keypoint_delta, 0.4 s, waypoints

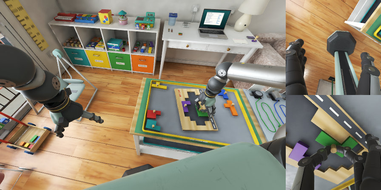R 376 652 394, 3 100 -3, 68 -4 -73, 6, tips 0 -12 144, 23 78 145, 0 12 145, -23 78 145. L -248 439 190, 0 100 0, 97 0 25, 126, tips 0 76 145, 23 -74 147, 0 -74 147, -23 -74 147. Base. Camera 695, 0 79 61, 100 0 0

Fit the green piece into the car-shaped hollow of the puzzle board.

R500502500503501497496501503t500499500i500500500m500501501 L500500500500500500500500500 B500500500
